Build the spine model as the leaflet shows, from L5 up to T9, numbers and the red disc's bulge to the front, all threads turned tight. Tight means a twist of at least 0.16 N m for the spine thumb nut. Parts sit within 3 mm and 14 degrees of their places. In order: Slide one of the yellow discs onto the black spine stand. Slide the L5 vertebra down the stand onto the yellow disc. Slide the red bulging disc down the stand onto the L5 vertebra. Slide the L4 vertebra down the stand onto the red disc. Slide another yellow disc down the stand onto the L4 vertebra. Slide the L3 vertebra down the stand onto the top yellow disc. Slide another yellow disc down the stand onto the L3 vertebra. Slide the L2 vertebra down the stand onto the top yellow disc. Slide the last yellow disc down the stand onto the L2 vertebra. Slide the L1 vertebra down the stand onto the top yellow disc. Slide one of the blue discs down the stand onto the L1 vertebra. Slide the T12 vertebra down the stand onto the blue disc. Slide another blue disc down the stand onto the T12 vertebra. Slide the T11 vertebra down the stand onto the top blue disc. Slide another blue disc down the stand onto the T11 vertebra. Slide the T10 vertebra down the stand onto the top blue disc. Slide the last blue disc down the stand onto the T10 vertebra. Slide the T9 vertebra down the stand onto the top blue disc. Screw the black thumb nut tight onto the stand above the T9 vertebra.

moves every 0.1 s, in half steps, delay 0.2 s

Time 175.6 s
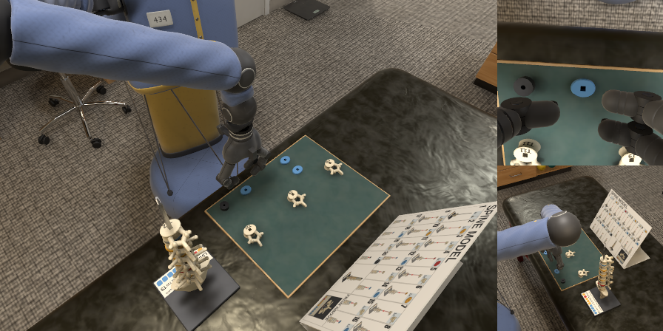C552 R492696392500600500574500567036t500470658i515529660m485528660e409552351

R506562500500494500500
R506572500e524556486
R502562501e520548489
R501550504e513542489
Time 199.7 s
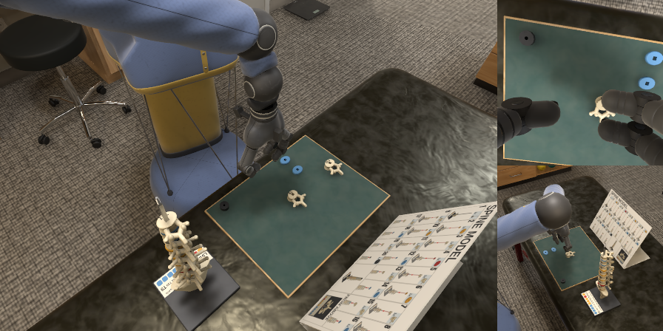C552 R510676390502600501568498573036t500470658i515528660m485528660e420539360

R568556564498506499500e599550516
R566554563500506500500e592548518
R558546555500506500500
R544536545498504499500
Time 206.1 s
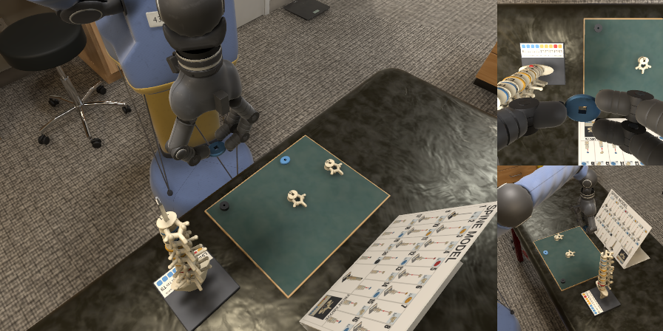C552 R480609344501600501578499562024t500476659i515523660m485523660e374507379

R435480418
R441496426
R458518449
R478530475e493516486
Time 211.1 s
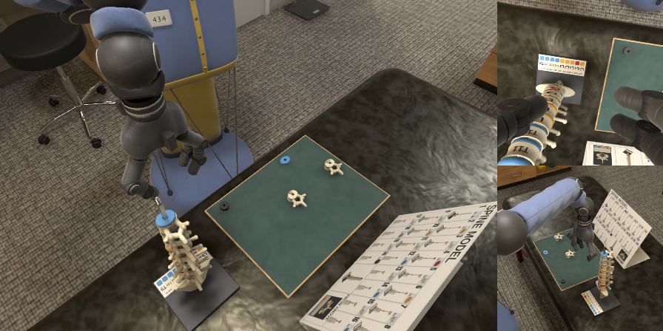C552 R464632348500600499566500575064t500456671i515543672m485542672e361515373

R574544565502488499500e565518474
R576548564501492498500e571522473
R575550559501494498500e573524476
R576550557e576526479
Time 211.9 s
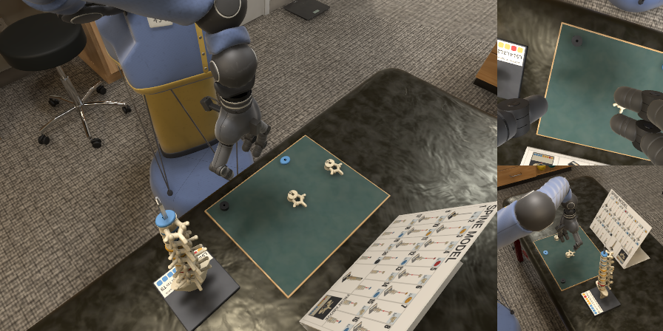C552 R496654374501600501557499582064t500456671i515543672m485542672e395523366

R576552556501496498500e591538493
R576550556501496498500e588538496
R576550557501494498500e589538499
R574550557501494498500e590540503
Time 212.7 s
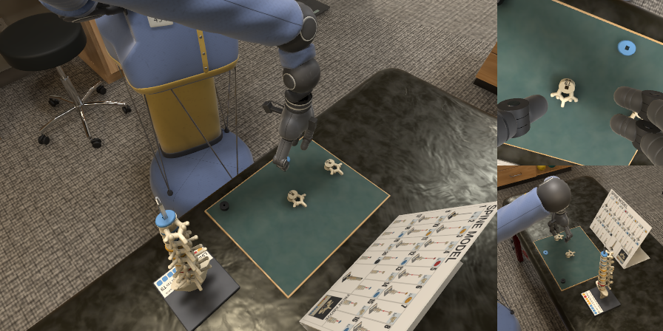C552 R529677397501600501551498586064t500456671i515543672m485542672e437538367

R576552557501494498500e585548523
R576552556499494498500e584550527
R569546552499496498500e576546526
R557538544501496498500e562538525
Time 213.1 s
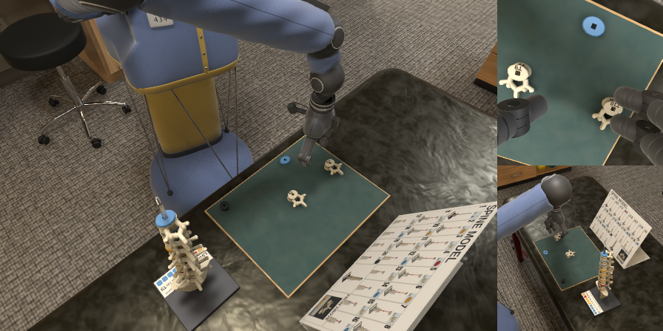C552 R546689409501600502547498588064t500456671i515543672m485542672e457547373

R538524529
R515510512
R501500502499500498500
hold
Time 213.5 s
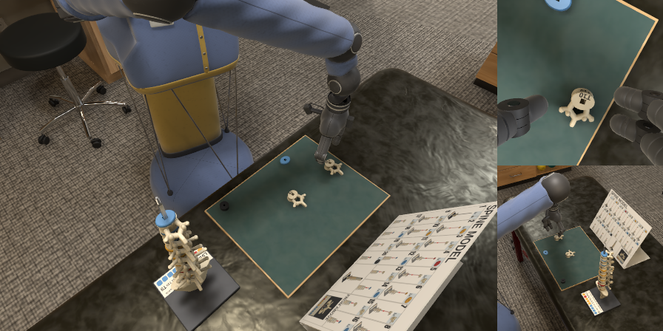C552 R555695416501600502546497589064t500456671i515543672m485542672e466553378

hold
hold
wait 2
R498498501
hold
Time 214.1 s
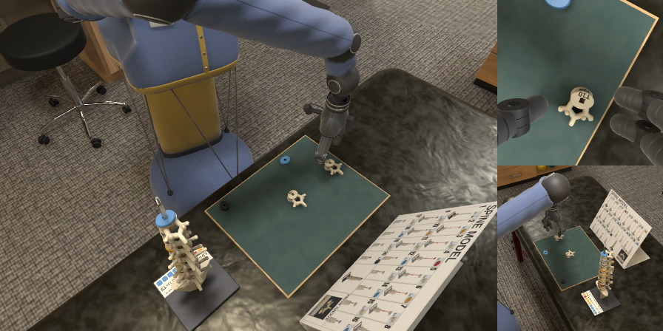C552 R554695416502600502545497589064t500456671i515543672m485542672e466553377

hold
hold
R510522501500498500500
R519544499
R516554500500498500500
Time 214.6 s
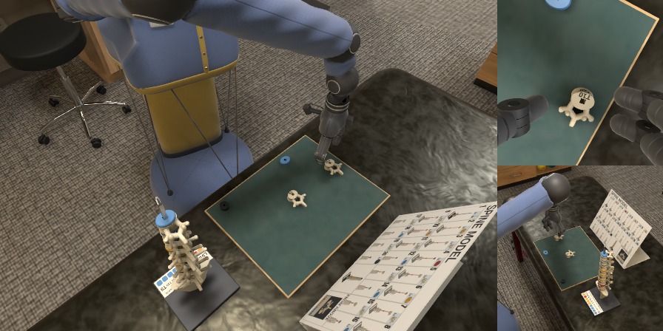C552 R554695416502600502545497589064t500456671i515543672m485542672e467554377

R508548500
R501536502e513526499
R499524502e508516500
R499512502
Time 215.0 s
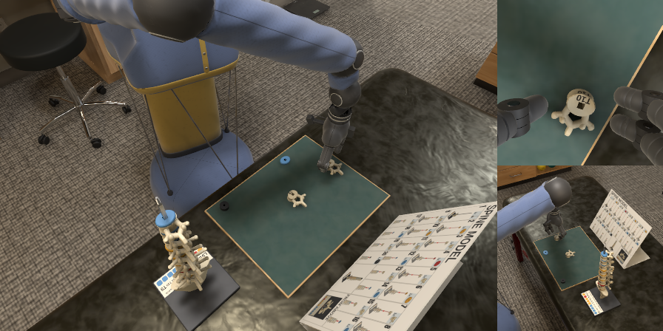C552 R557707415502600502544497590064t500456671i515543672m485542672e471562377

hold
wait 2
Rt500508506i500491504m500491504
hold
Rt500510505i500491504m500491504
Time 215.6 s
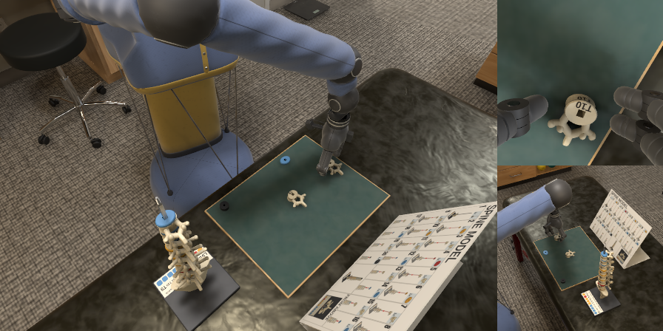C552 R557709415502600502544497590064t500456671i515543672m485542672e472563377

Rt500515501i500491503m500491503
Rm500491503
Rm500490502
Rm500488500
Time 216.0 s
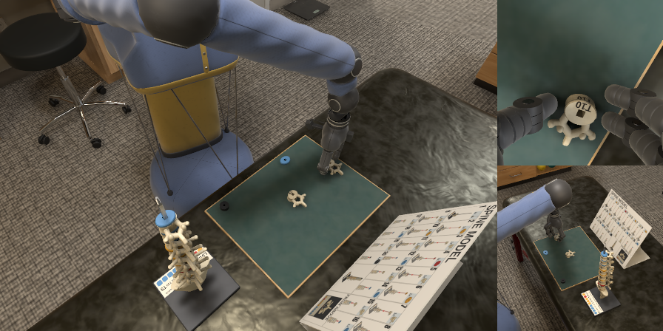C552 R557709415502600502544497590040t500470677i515532677m485532677e472563377

hold
Rt500502500m500486498
R500498500t500504500m500485498
Rt500507500m500484497
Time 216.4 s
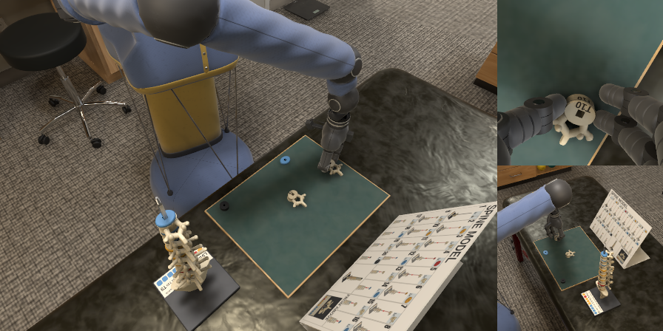C552 R557709415502600502544497590030t500474677i515529678m485524679e472563377

Rt500510499m500482495
Rt500510497m500494498
Rt500510496m500495498
R499498502m500495498
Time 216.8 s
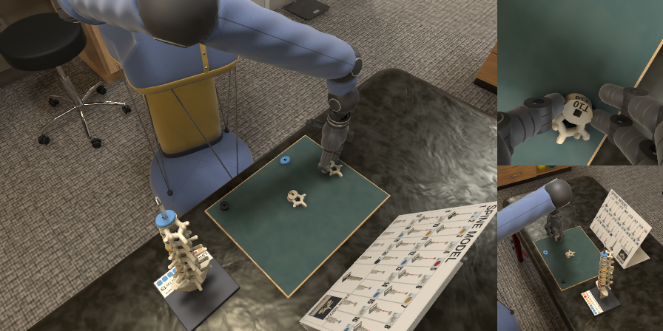C552 R557709415502600502544497590029t500473678i515529678m485521680e471563377

R499482502t500508498
R499464502t500507498
R499448502
R499444502
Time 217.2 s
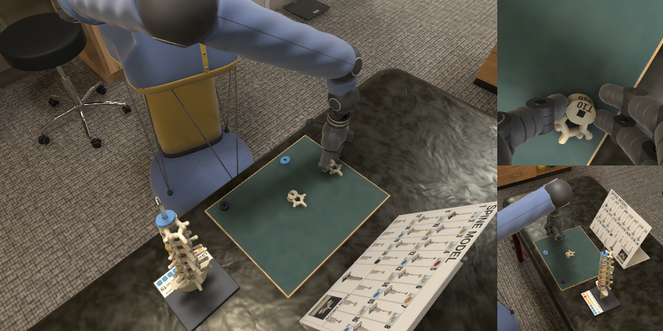C552 R557707415502600502544497590028t500476677i515529678m485525681e470560377

R499462502e493476504
hold
hold
hold
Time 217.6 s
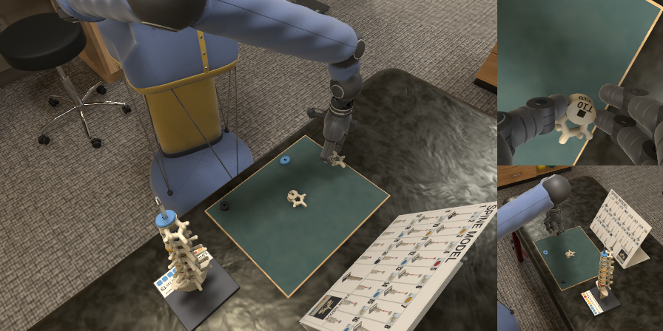C552 R557698415502600502544497590028t500477677i515529678m485525681e468555378

R480472482
R458444462
R447428451501498498500
R444428448e422448475
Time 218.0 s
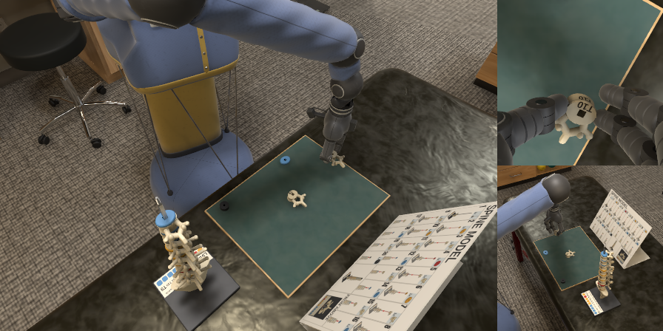C552 R555694412502600502544498590028t500477677i515529678m485525681e462551376

R444426448502500501500e421448479
R445426448e420450481
R445426448e420454483
R444426448e419456487
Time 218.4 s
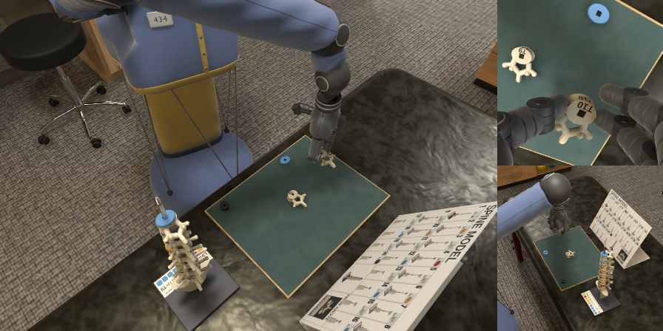C552 R542679401503600503543496590028t500477677i515529678m485525681e444539371

R445426448500500500500e420456491
R445426448e421458495
R445426448502500501500e422460498
R445426448
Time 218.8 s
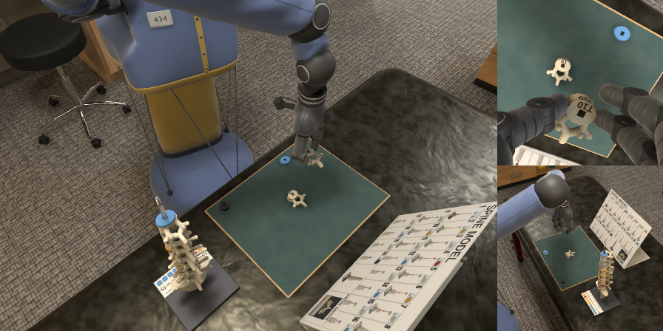C552 R530663389504600503543496590028t500477677i515529678m485525681e426529369

R445424448
R445426448
R445426448500500500500e430466513
R447428449e432466515
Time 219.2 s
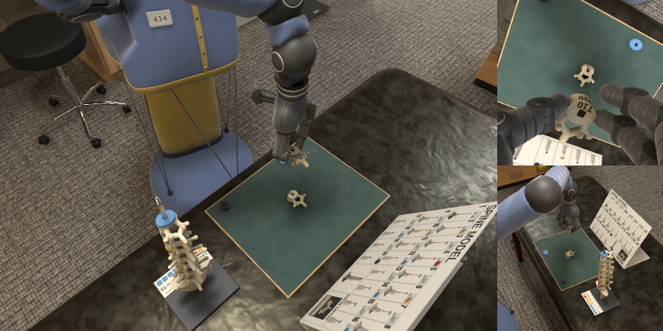C552 R518647377505600504543495590028t500477677i515529678m485525681e408520369

R445426448e436470516
R445426448e439472519
R447426449e443472520
R445426448502500501500e447472521
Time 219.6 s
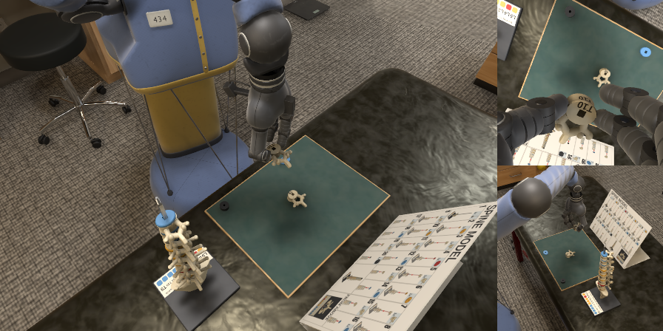C552 R505632365506600504543494590028t500477677i515529678m485525681e392513373

R445426448
R445426450
R445426448
R445430448e466474528
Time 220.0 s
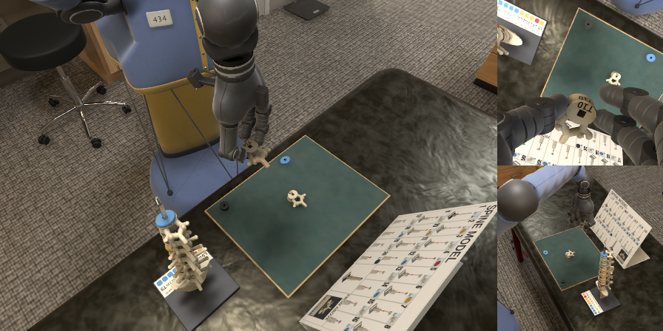C552 R493616354506600505543493590028t500477677i515529678m485525681e379507378

R441438443500500500500e468478527
R435446439
R430460436
R429472433
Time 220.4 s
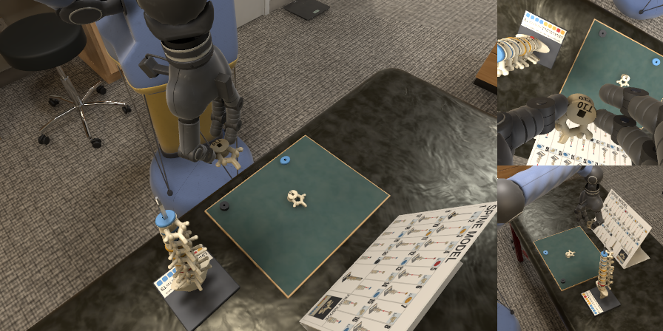C552 R480602341507600506543492590028t500477677i515529678m485525681e371503384

R429488433e480498505
R435500439
R457516460
R478530480
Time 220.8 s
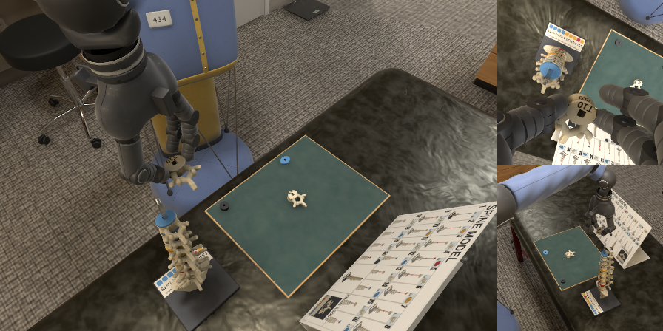C552 R464597326507600506543492590028t500477677i515529678m485525681e364502385

R493522494
hold
hold
hold
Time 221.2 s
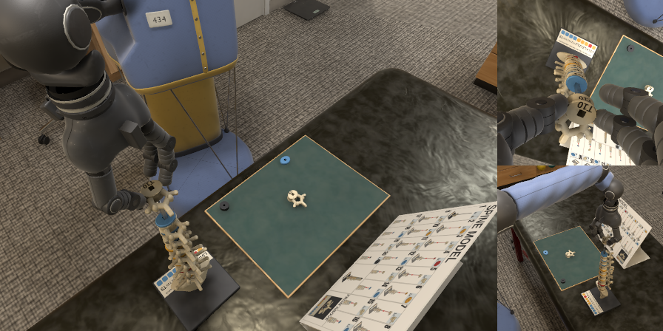C552 R460602321506600506543492590028t500477677i515529678m485525681e363504383

hold
hold
R503498505
hold
hold
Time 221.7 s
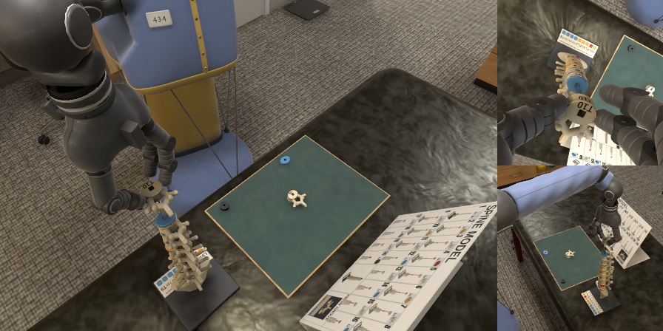C552 R460602322506600505543493590028t500477677i515529678m485525681e363504383

hold
R501504502501498498500
R502512501502498499500
R501518502502500499500
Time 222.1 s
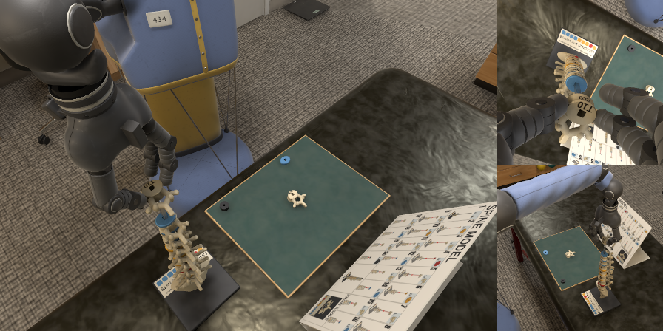C552 R460603322507600505542492590028t500477677i515529678m485525681e362505383

R503520503
R501524504
R501528504e492528475
R501538502e487542463
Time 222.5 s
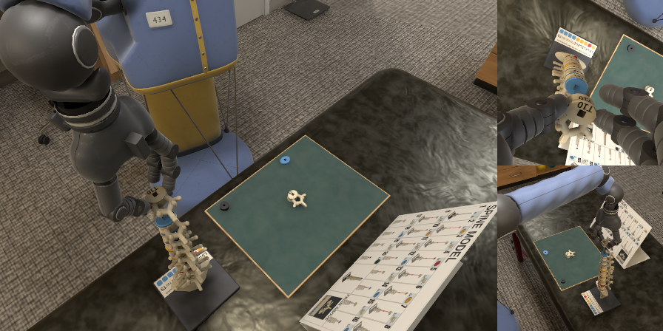C552 R460608322507600507542491590028t500477677i515529678m485525681e362508380

R501550502e489544464
R501544502
R501530504
R502510507
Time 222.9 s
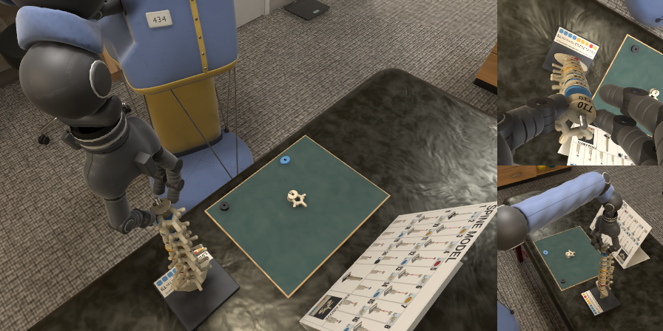C552 R460618321507600507542491590028t500477677i515529678m485525681e359515374

hold
hold
R501498502
Rt500495500i500505500m500505500
Rt500496499m500504500
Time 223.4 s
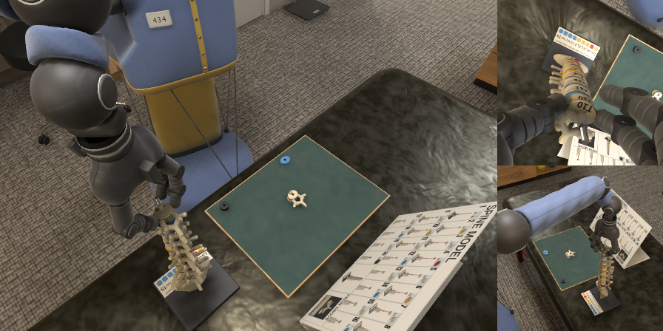C552 R460619322507600507542491590028t500476677i515529678m485525681e359516374

Ri500505500m500503499
Rt500496499m500504499
Rt500493500
Rt500492501m500503499
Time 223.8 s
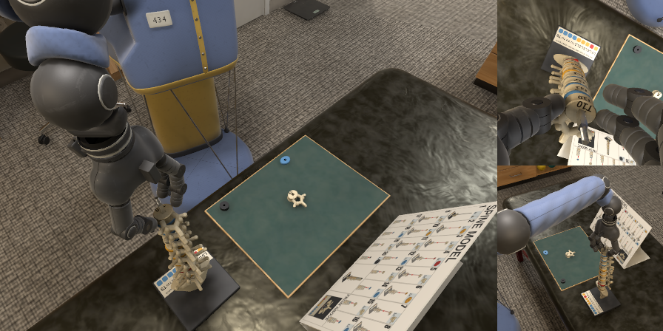C552 R460619322507600507542491590036t500473676i515533678m485528680e359516374

Rm500503499
Rm500503499
Rm500503499
hold
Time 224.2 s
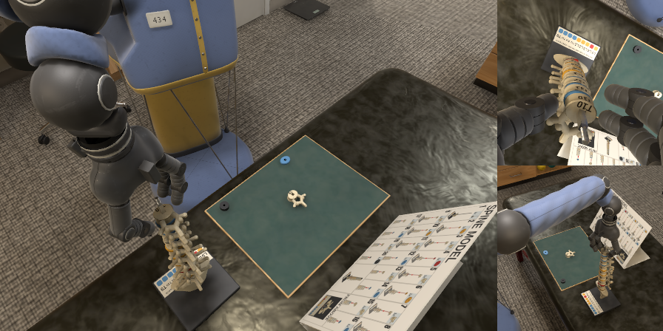C552 R460619322507600507542491590046t500465677i515534678m485532679e359516374

hold
R478490527t500494491i500504487m500504487
R458484555t500498486i500500482m500501482
R459490576500502500500t500501483i500500484m500500484e437498518
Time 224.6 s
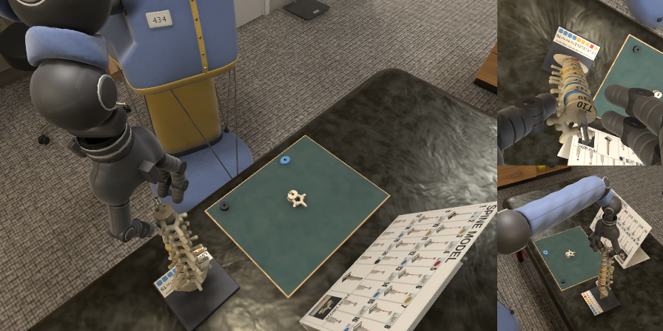C552 R458619323507600507542491590048t500464676i515534676m485534676e356516374

R478506583499504502500t500506489i500495492m500495492e453502512
R514530580499506502500i500498498m500498498e487512494
R545550572501506502500t500503498i500496499m500496499e518520478
R557558567501508502500t500502500e537520470
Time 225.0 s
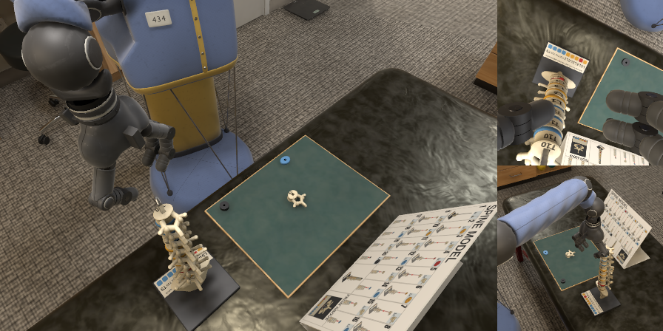C552 R454621340507600505545492589041t500468659i515531660m485531660e346516377

R559558567499508502500t500494505i500496499m500496499e541520470
R556556569499508502500t500498502i500499500m500499500e545520471
R556558571500508500500t500502499e551522470
R556558569500508500500
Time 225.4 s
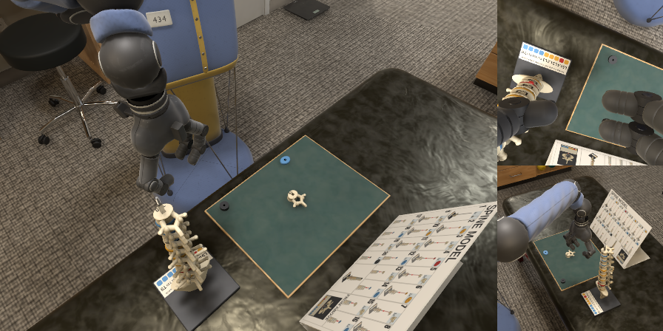C552 R466634354505600504550494586041t500465662i515528660m485528660e357519371

R558556569500508500500
R558558569500510500500
R557558567498510499500e572524478
R556558569498508499500e577522481
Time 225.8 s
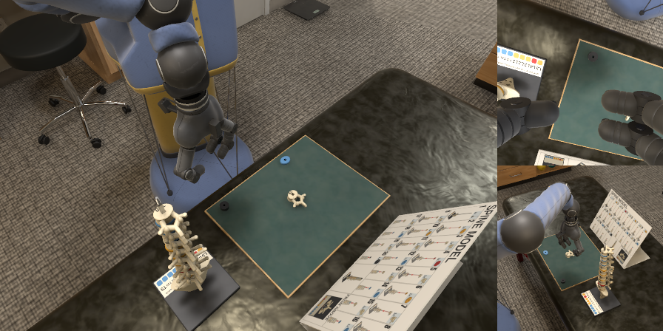C552 R478647369504600503556495582037t500469659i515528660m485529660e371523365

R558556569500508500500e582526480
R557556567500508500500e586530481
R557558567499508502500e589532484
R556558569500508500500e592536487
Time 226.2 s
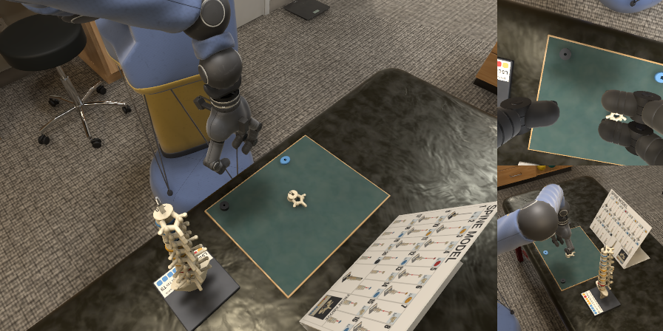C552 R491661383503600502562496579037t500469659i515528660m485529660e391527362

R556558569498508499500e594538490
R556556569498508499500e598540497
R556558569500508500500e597542501
R557558567500508500500
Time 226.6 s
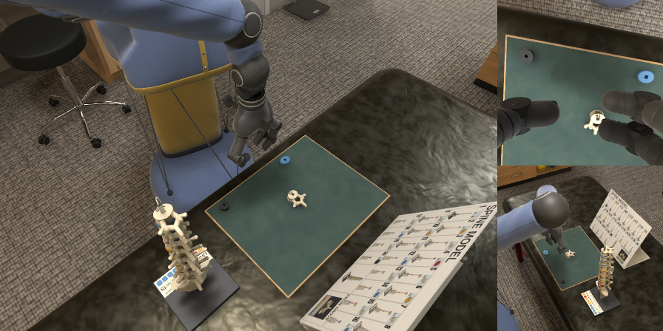C552 R503674397502600501567498575037t500469659i515528660m485529660e413534361

R557558567498508501500
R557558567498508501500
R557556567498508499500e593550516
R549548558500508500500e578540519
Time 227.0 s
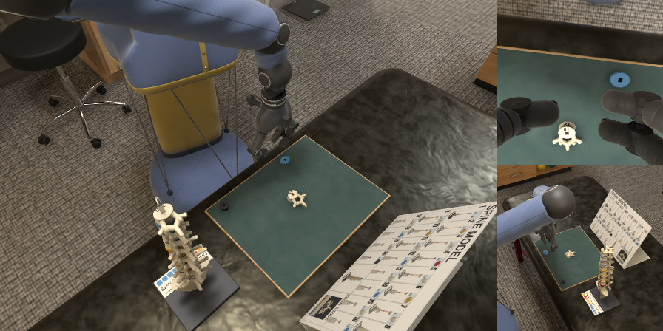C552 R515687411500600500571500570037t500469659i515528660m485529660e436544363

R536536545500506500500
R520520526
hold
hold
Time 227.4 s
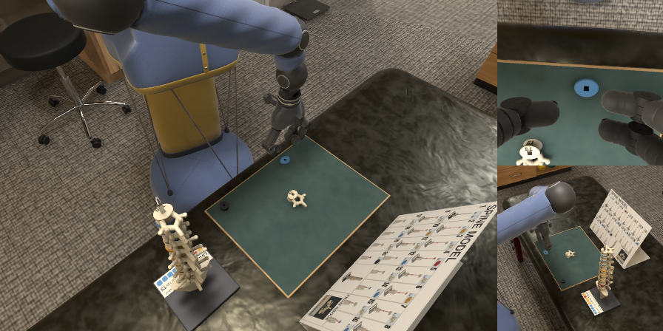C552 R523696421499600500574501567037t500469659i515528660m485529660e450551367

hold
R503530503500498500500
R506562502
R506574502500498500500e527554493
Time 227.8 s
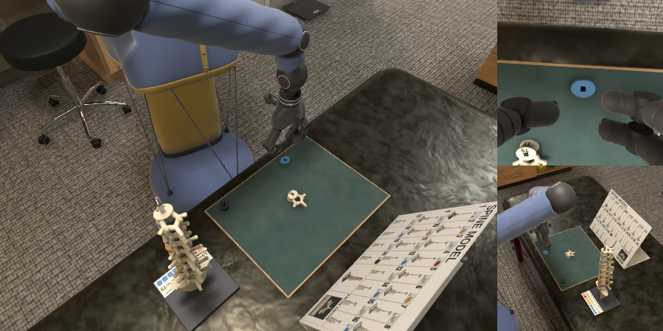C552 R524698421500600500574500567037t500469659i515528660m485529660e451553367

R504562501
R501550502
R499536504
R499518502
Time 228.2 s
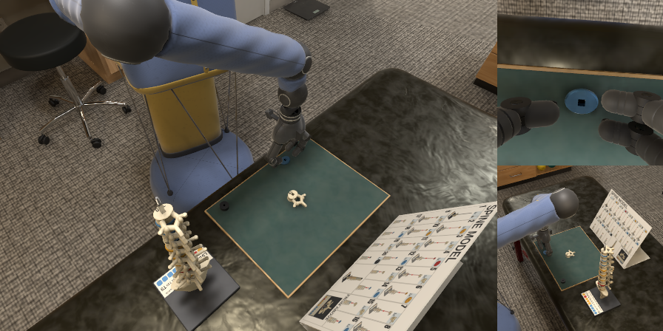C552 R525712421499600501573500568037t500469659i515528660m485529660e456563366

hold
hold
Rt500504500i500496500m500496500
Rt500512500i500489500m500489500
Rt500501499i500499500m500499500
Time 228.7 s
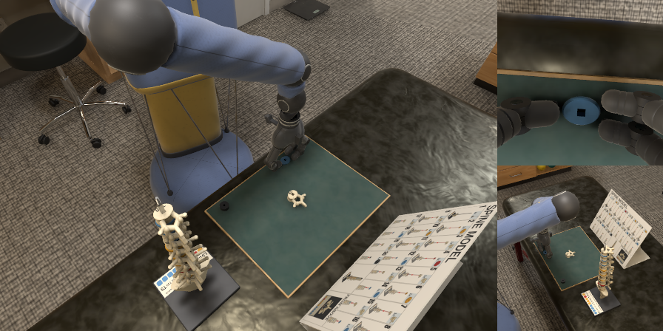C552 R524715421500600500573500568036t500470659i515528660m485528660e456565365

Rt500501500i500498500m500498500
Rt500498499i500499499m500499499
Rt500502499i500497499m500497499
Rt500504498i500495499m500495499
